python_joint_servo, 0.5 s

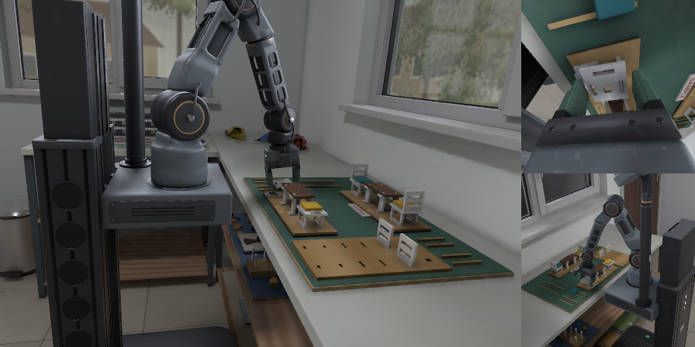R joints -22 20 137 -11 16 -58, 367 113 68, 13 0 -99, 99 -1 13, 70. Torso joints 465. Base. Camera 49 -905 372, 23 94 -26, 97 -22 6
arm.servo_j([-0.382, 0.348, 2.395, -0.187, 0.285, -1.007])
arm.gripper.move(0.070)
torso.move(0.465)
base.move(0.000, 0.000, 0.000)

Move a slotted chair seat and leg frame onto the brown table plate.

arm.servo_j([-0.379, 0.350, 2.395, -0.180, 0.283, -1.016])
arm.gripper.move(0.030)
